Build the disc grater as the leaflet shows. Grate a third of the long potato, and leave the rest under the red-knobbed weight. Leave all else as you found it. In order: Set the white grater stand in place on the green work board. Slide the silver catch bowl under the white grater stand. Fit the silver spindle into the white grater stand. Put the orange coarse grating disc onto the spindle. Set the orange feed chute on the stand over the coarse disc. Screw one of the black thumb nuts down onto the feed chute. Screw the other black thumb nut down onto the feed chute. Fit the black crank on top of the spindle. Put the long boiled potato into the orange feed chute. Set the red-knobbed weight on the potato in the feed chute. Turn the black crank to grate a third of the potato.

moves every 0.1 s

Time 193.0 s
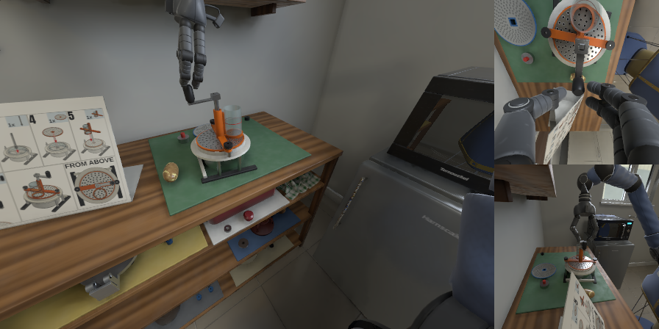C537 R458523372480597487549498413036t500470676i515528678m485529678e573444321

R491488481515482500500i500513500
R486502471522473499500e502481468
R482519467525468498500e502488479
R480534469526467495500e496494490
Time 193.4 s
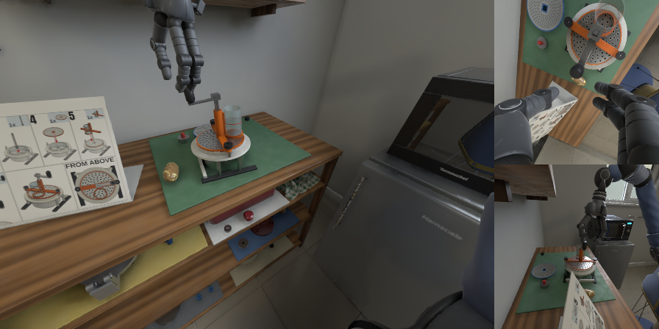C537 R452524363482598509578520441061t500458676i515541678m485541678e574437309

R479547476525469493500e486500504
R478554479523472492500e476502510
R479558482521475490500e464499506
R479559484519478490500e452497501
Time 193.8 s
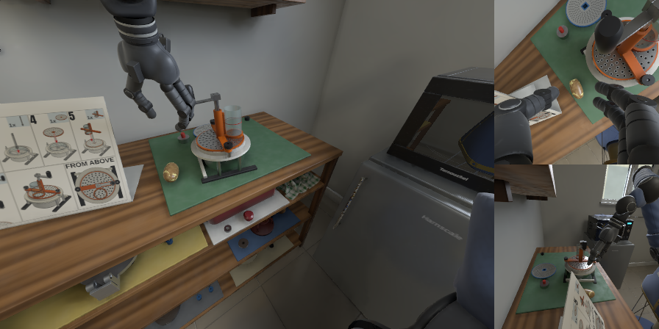C537 R444545355484593533596522483061t500457676i515541678m485541678e562436310

R480557486517481490500e445499499
R482553489515483490500e442502499
R486543492511486491500e449504498
R491528495508491493500
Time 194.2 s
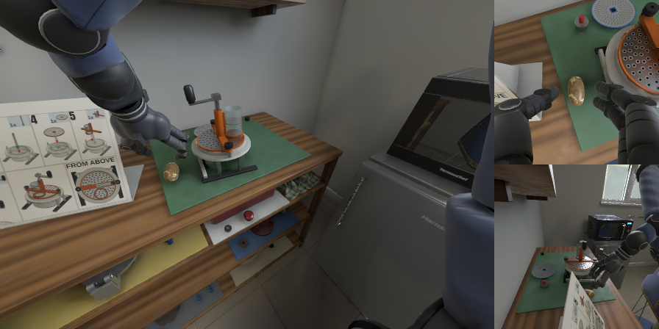C537 R436571350487584552598504518061t500457676i515541678m485541678e538436309

R496513497506495496500
R499504498
R500500498500499500500
hold
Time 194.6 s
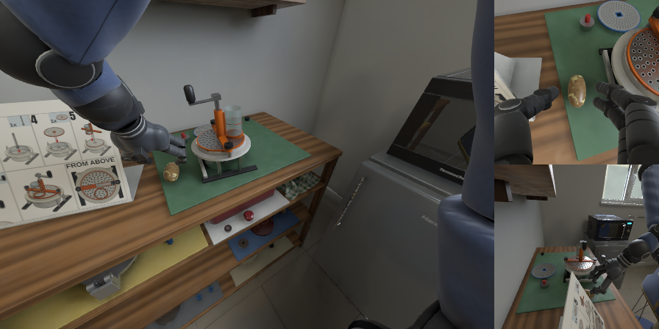C537 R435575350487582556597500523061t500457676i515541678m485541678e532436308

hold
R499506500500499500500
R500514501500497500500
R501519502500497500500
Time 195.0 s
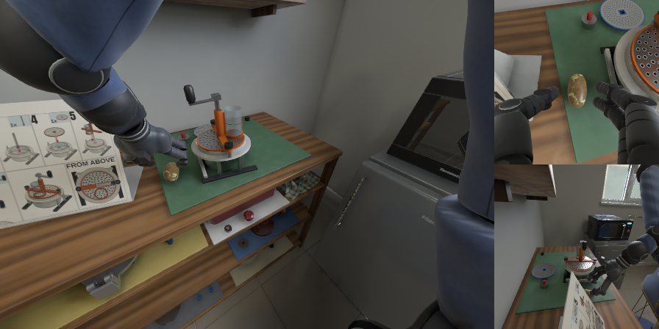C537 R436578350485582555597500525061t500457676i515541678m485541678e532438310

R501520502500498500500
R500519501e489508510
R498518501e488508508
R498516501e489509509
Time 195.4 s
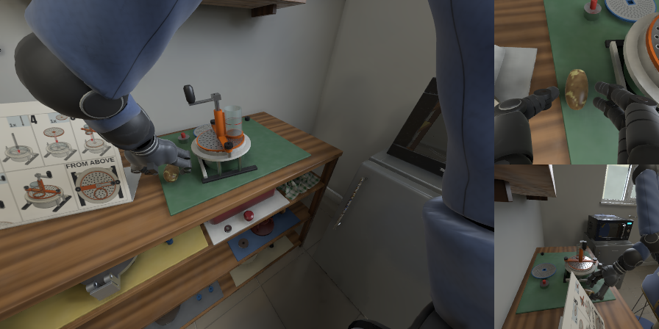C537 R436587351484582555596500527061t500457676i515541678m485541678e527441315

R499514502e491508509
R500508501
hold
hold
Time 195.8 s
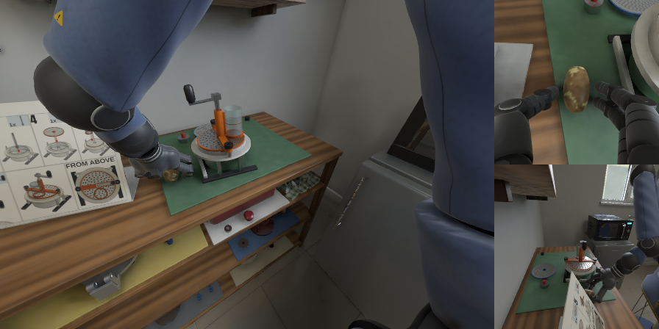C537 R436591352484582555596500527061t500457676i515541678m485541678e525443317

Rt500504500i500496500m500496500
Rt500512500i500488500m500488500
Ri500488500m500488500
Rt500512500i500487500m500488500
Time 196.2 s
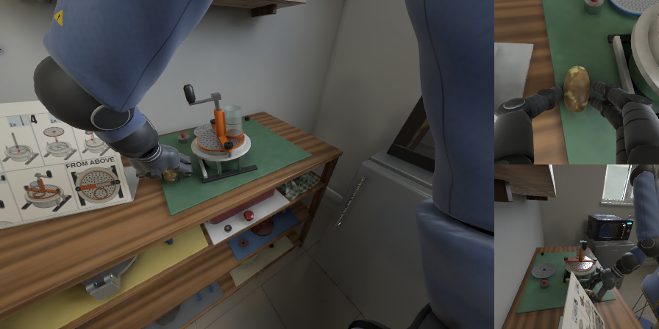C537 R436591352484582555596500527048t500464677i515535678m485535678e525443317

Rt500504500i500488500m500488500
Rt500502499i500498499m500499499
Rt500505498i500498498m500499498
Rt500507498
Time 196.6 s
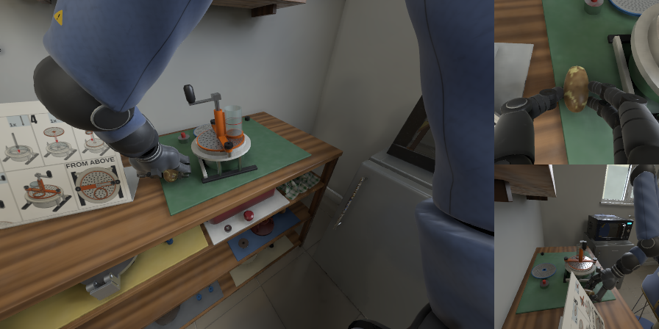C537 R436591352484582555596500527039t500467677i515529678m485529678e525443317

Rt500508498i500496498m500497499
Ri500494499m500496500
hold
Rm500495499
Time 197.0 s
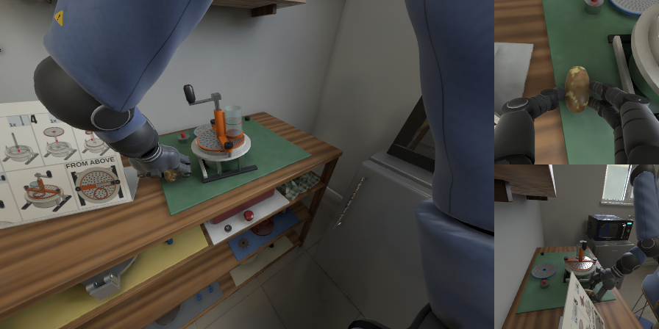C537 R436591352484582555596500527038t500469676i515530678m485529678e525443317

hold
hold
hold
hold
R500498499
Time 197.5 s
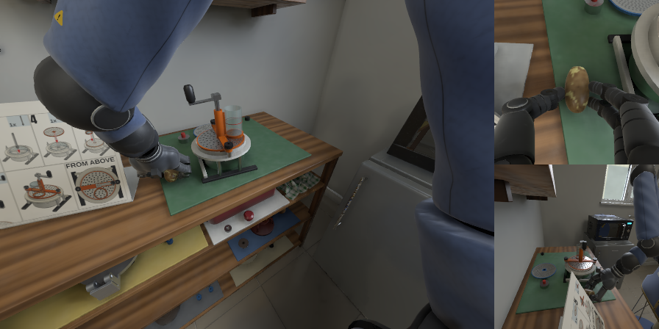C537 R436591352484582555596500527037t500469676i515530678m485529678e525443317

hold
hold
R499499499
hold
R499494498
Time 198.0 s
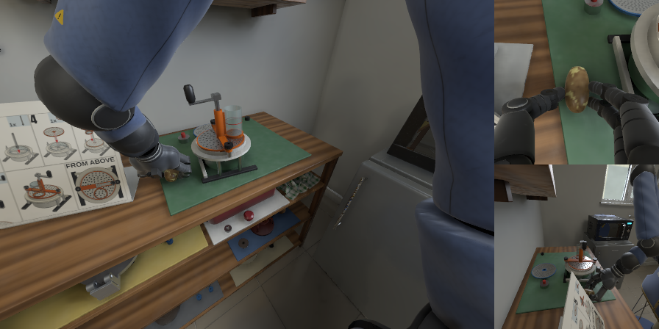C537 R436591352484582555596500527037t500469676i515530678m485529678e525443317

R500486497
R501478497
R501475496
R501472496e519490489
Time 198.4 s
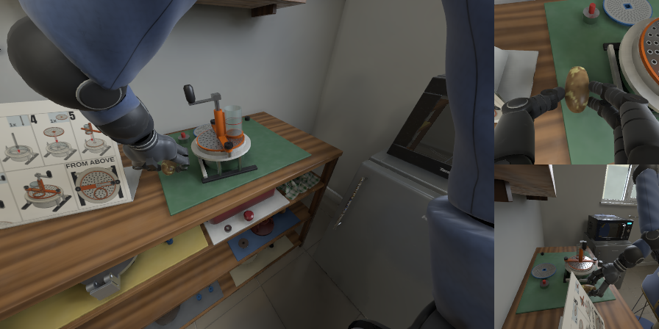C537 R436581351484582555596500527037t500469676i515530678m485529678e530440313

R504469496498501502500e527490491
R510463496495502504500e543491494
R520458497493504505500e559493497
R527456499492505506500e569497498
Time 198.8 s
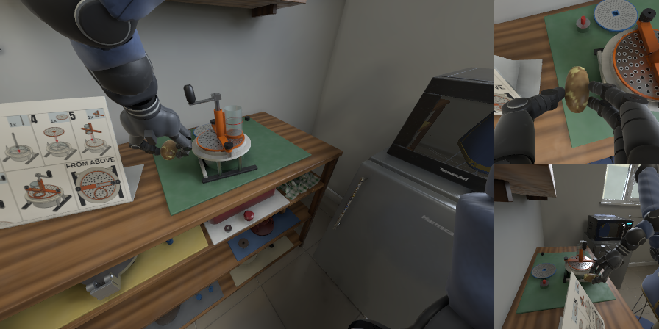C537 R441567350482585550597507524037t500469676i515530678m485529678e549436310

R531457499491505507500e572502498
R533459501490505507500e572506498
R535460503489505506500e570510498
R536461505488506506500e568515499
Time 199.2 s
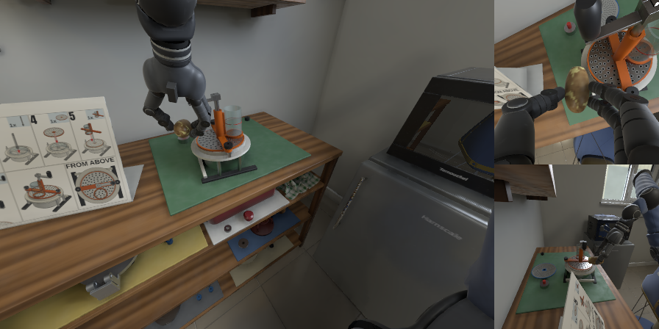C537 R457547351475589537597522513037t500469676i515530678m485529678e580438308

R536462507487507507500e564519499
R536463511486507507500e562528509
R537464514485508507500e556535518
R536467519482510507500
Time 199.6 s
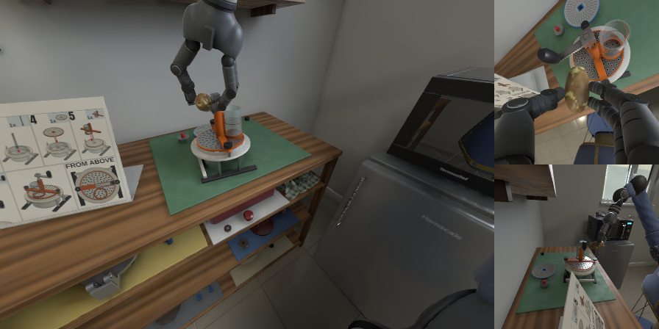C537 R474531355467592520594534495037t500469676i515530678m485529678e607449311

R535468524479511507500
R531472531475512507500
R527479538471514506500
R519489544468515504500e499522529
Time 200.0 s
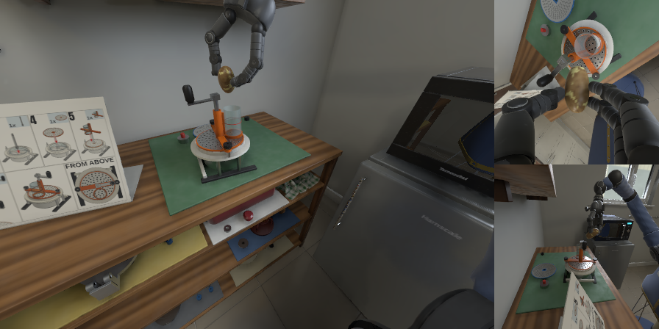C537 R486521370459591490586535462037t500469676i515530678m485529678e620461318

R511499546467515502500
R504510542468514500500
R499520534470512499500
R497523522475509498500
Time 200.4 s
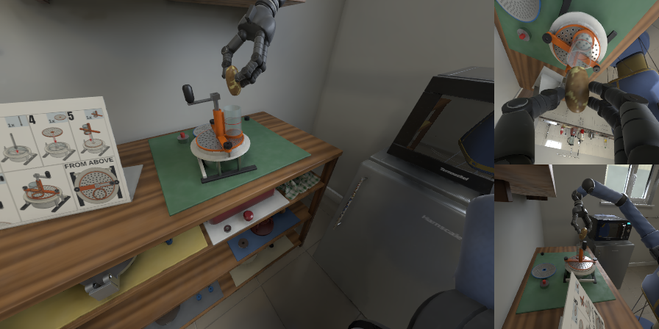C537 R489525384454580461576513436037t500469676i515530678m485529678e612471335

R495521509483506498500
R495514499491503498500
hold
hold
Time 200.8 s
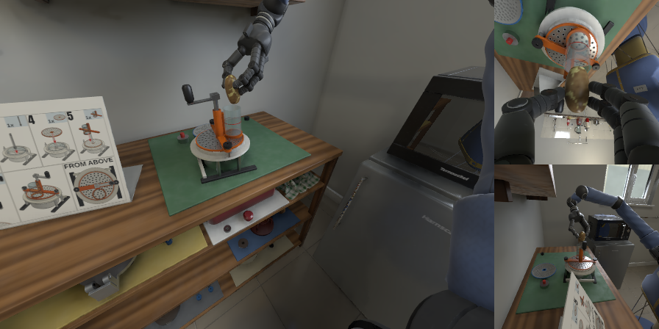C537 R487531386453573450573500431037t500469676i515530678m485529678e609478342

hold
hold
hold
R498502499496500504500
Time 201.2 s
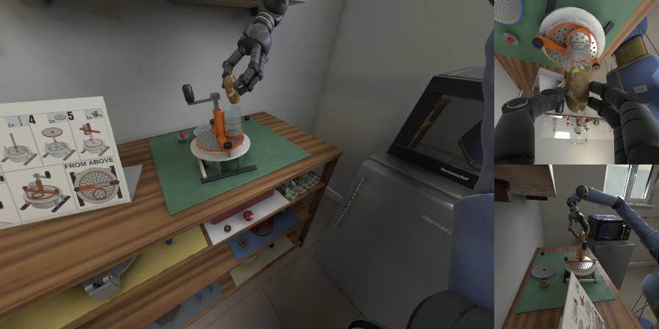C537 R487531387453573450573500431037t500469676i515530678m485529678e609477342

R498505499492500507500
R500509501491500507500
R499510500492501507500
R498512498
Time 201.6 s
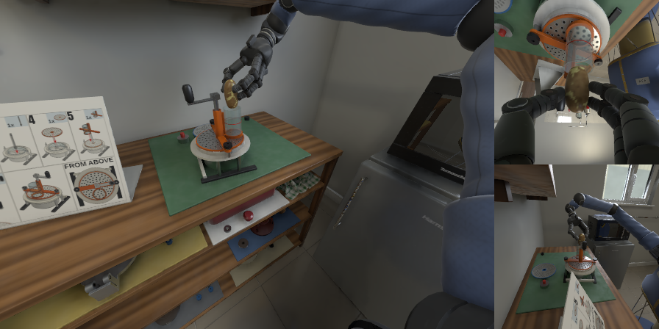C537 R486536386446561442572499431037t500469676i515530678m485529678e616493349

R499514499
R498513498
R499512498t500505499i500496499m500498500
R500507499t500502500i500499500m500499500
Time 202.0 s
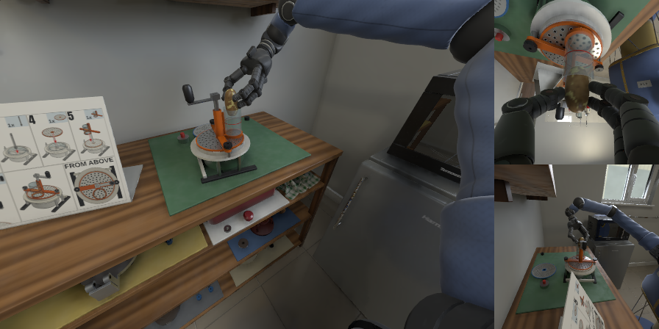C537 R486542386445560442572499431038t500469676i515529678m485529678e618498351

Rt500499500i500501500m500501500
R499500499500500500500t500498500i500502500m500502500
Rt500497500i500504500m500504500
Rt500496500i500505500m500505500
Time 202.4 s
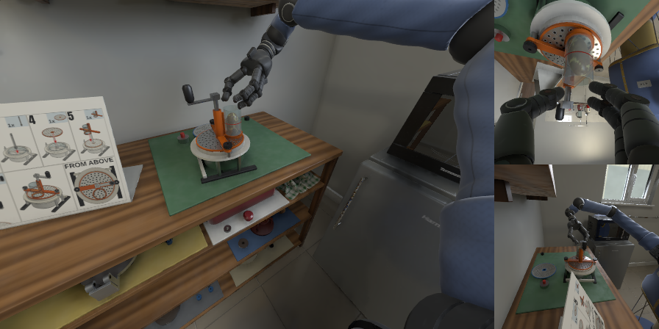C537 R486542387445560442572499431042t500466677i515531678m485532678e618499351

Rt500492500i500511500m500508500
Rm500507500
Ri500505500
hold
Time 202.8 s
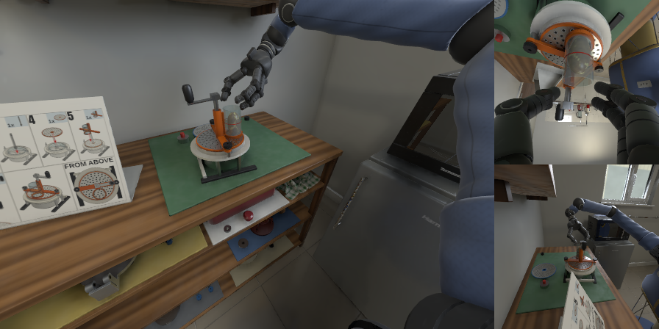C537 R486542387445560442572499431057t500460677i515540678m485539678e618499351

hold
hold
R500489500
R502478502
R503469503
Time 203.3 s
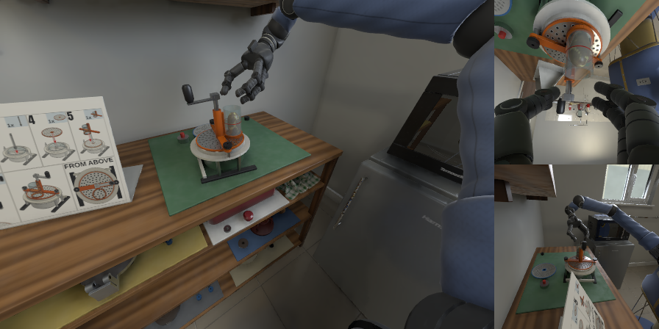C537 R487537387445560442572499431058t500459677i515540678m485539678e617496350

R501465505503500499500
R487473512511501495500
R470486519520503490500t500504500i500496500m500496500
R455498522526503487500t500512500i500488500m500488500
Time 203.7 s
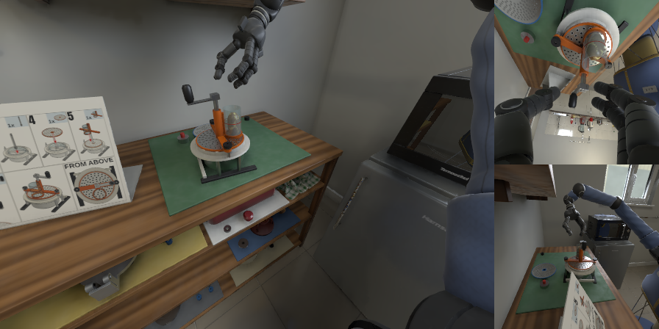C537 R479527395450576457571507429055t500461677i515538678m485538678e605478345

R448506522528503486500t500512500m500488500
R446517519529504485500t500501500i500499500m500499500
R448526515528504485500t500504499i500497499m500496499
R451533510526503486500t500501500i500499500m500499500e448480494
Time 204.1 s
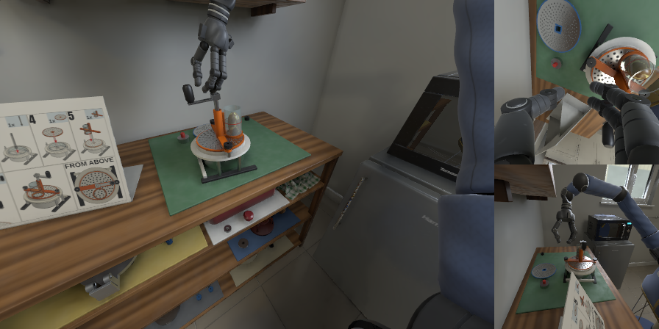C537 R460535404466593489571518431041t500467677i515532678m485531678e579462341

R453539507524503487500t500506499i500496499m500495499e447485496
R456543506521503489500t500506499i500495499m500495499e446492500
R457545506518502490500t500501500i500498500m500498500
R460546508514501492500t500501500
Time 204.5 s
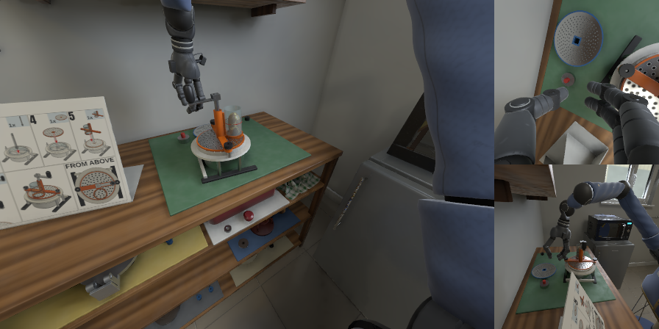C537 R440556409485596522573526437030t500473676i515527677m485526677e555458340

R462547510510501495500t500503500i500498500m500498500
R466545514506501498500t500499500i500501500m500501500
R470542516t500498501i500499501
R479533513i500500501
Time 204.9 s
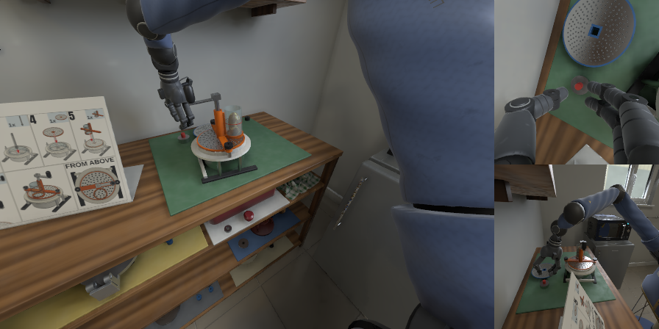C537 R426575416489595528573527438031t500473676i515527678m485526678e536466346

R487522508e484515510
R494510503
hold
R499500499
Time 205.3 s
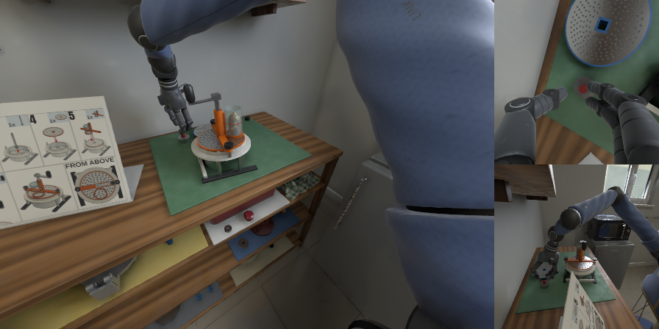C537 R424579418488595529573528438032t500472677i515527678m485527678e533469348

hold
hold
hold
R499503500496500497500
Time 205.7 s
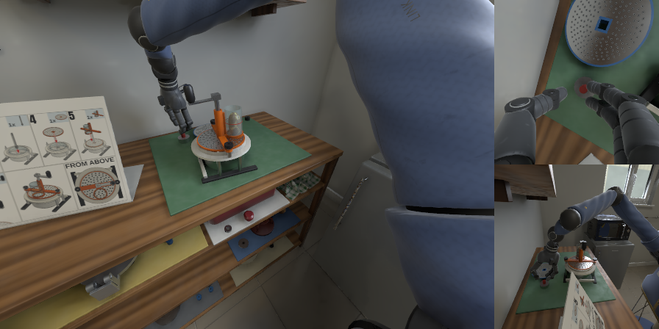C537 R424579418488595529573528438032t500472677i515527678m485527678e532469348

R499508501492500495500
R499513502489500493500
R499515503487500491500t500503500i500497500m500497501
R498513501488500492500t500503499i500498499m500499500
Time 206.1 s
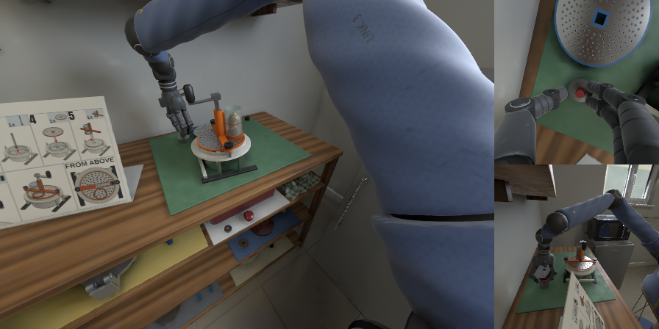C537 R424586419500599510575507434030t500473677i515526678m485526678e520475349

R498510499491500494500t500508498i500494499m500495499
R500503499495500497500t500502499i500498499m500498499
R500500499t500506499i500495499m500495499
Rt500498501i500501501m500500501
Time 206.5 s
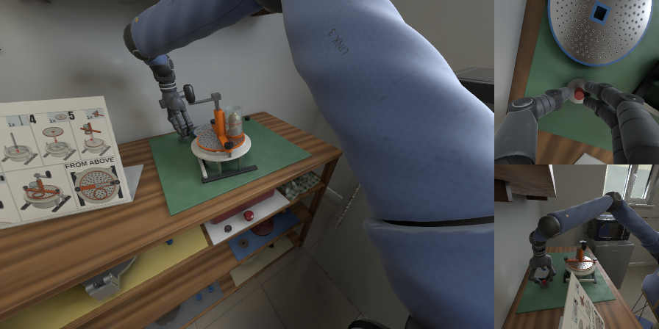C537 R425588419503600504575500434021t500478675i515521677m485522677e512478349

Rt500501501i500498501m500498501
Rt500502501i500497501m500497501
Ri500495500
Rt500504500i500495500m500495500
Rt500504500i500495500m500495500
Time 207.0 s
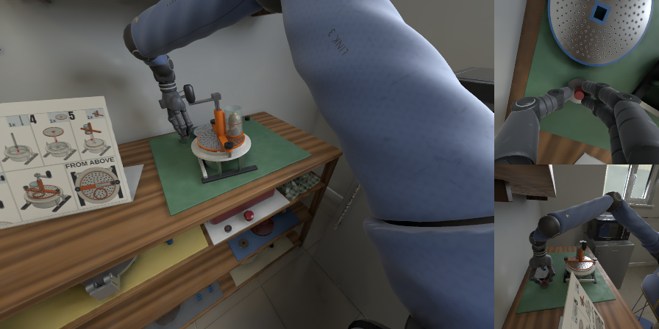C537 R425587419503600504575500434015t500481676i515518678m485519678e512478349

Rt500504500i500495500m500495500
Rt500504500i500495500m500496500
Rt500504500i500495500m500501500
Rt500501500i500499500
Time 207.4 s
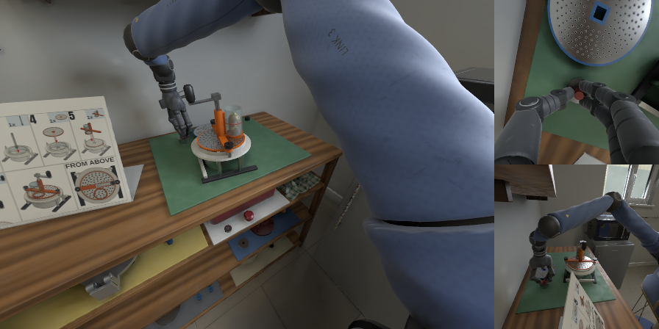C537 R425587419503600504575500434007t500485677i515514679m485516678e512478349

Rt500504498i500496498m500496499
Rt500510495i500492496m500490497
Rt500514493i500488494m500487495
Rt500511495i500491496m500490496
hold
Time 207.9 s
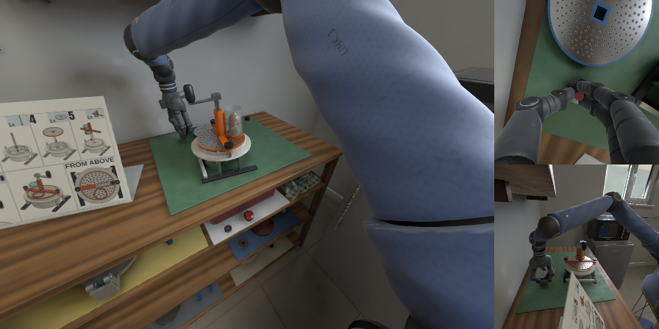C537 R425588419503600504575500434003t500487675i515510676m485514677e512478349

Ri500495499
hold
Rt500512495i500494498m500490497
R499498498501500500500t500513494i500493497m500489496
R500493498504500502500
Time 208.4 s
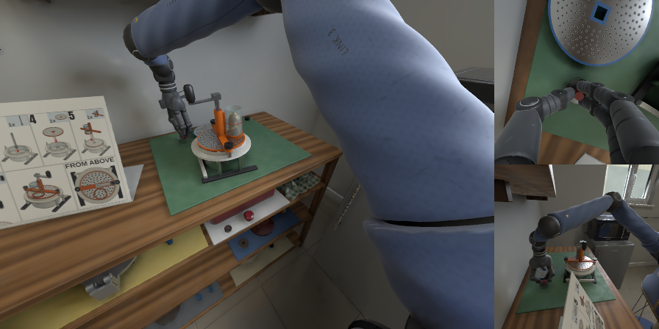C537 R424587419503600504575500434002t500487675i515510677m485514677e512478349

R501487496508500505500
R503481487510500506500m500488495
R506478476509500506500
R514472465505501503500
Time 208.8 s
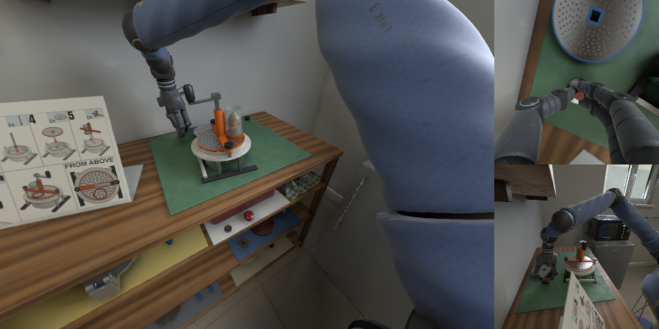C537 R426581413495598517575515435002t500487675i515509677m485514677e527471348

R524466461500502500500e533474485
R531460468498502499500e532474482
R536456480497502499500e532477482
R539454492496503499500e529480482
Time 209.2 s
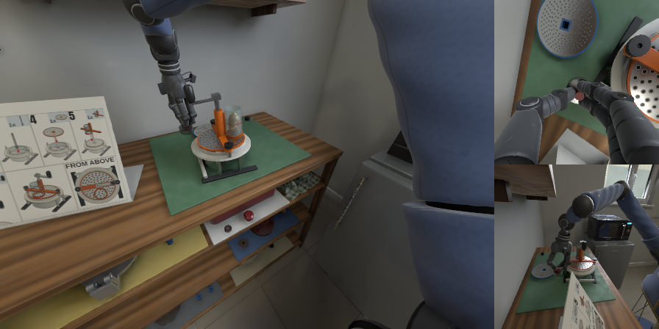C537 R437568401496598518573515433002t500487675i515509677m485514677e543459340

R541453500496503498500e525481482
R541452504496503498500e520482481
R541453506496503498500e517483480
R544455507496504498500e514484480
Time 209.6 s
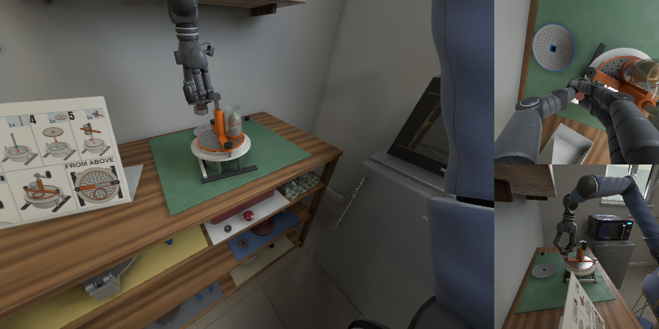C537 R457546402498599513570511429002t500487675i515509677m485514677e555450331

R545457506496504498500e512485480
R547463498496504497500e514485480
R547471487496505497500e518486479
R536488471496505497500e523491484
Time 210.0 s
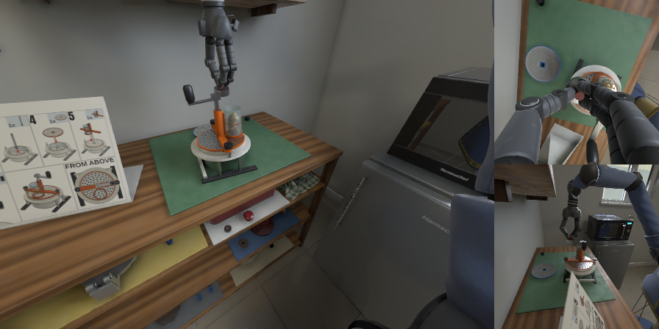C537 R475532402500600508566506425002t500487675i515509677m485514677e564444322

R524504460496504497500e526497490
R511511464497503497500e519501496
R503509475e510502500
R499504487e503502502
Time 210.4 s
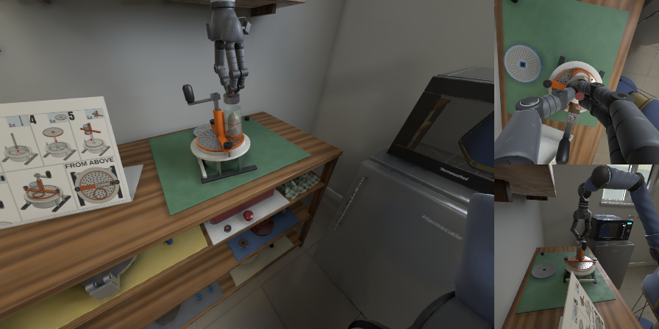C537 R485534387504600504562501421002t500487675i515509677m485514677e574443319

R499500495e500501502
Re499501502
hold
Ri500494498m500487495
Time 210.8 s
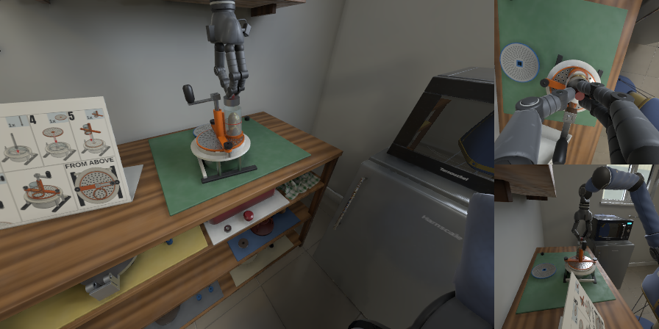C537 R485535386504600503562500421002t500487675i515509677m485514677e574443319

R499500499499500499500
R499502500498500499500
R498504500497500499500e491499501
R499504500498500499500e490497497
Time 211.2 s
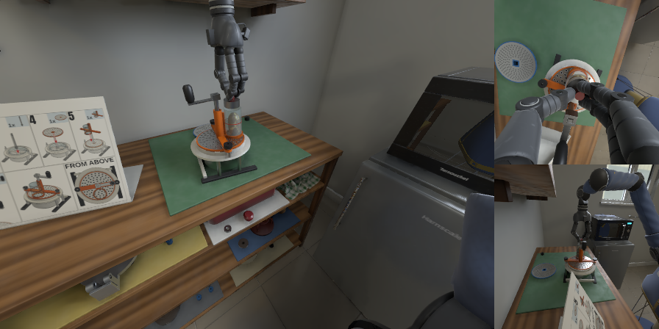C537 R485537386505600500562497421002t500487675i515509677m485514678e572443319

R499502498499500499500e493497497
R500502498e495497497
R499503499e498499500
R499504499
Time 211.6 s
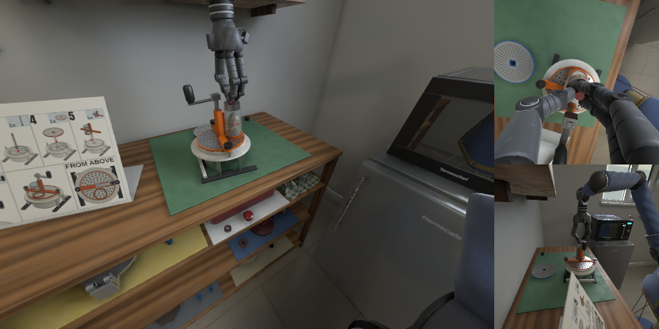C537 R485539386506600499562496421002t500487675i515509677m485514678e570442318

R499504499
R500503499
R500503498
R499503498
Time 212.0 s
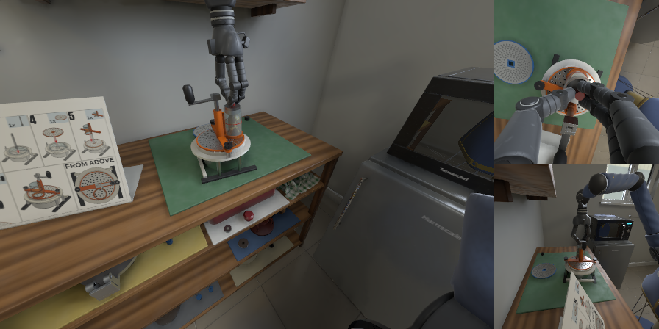C537 R485542386506600499562496421002t500487675i515509677m485514678e571443319

R499503499
R499503499
R499497498
hold
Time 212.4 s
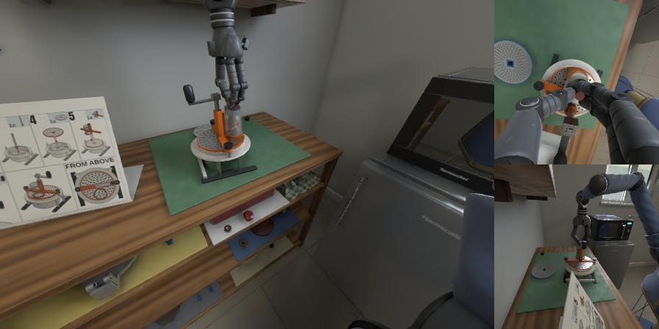C537 R485542386506600499562496421002t500487675i515509677m485514678e571443320

hold
R499498499i500495498m500486494
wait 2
R499499498t500508497i500497499m500491497
Rt500502499i500499499m500498499
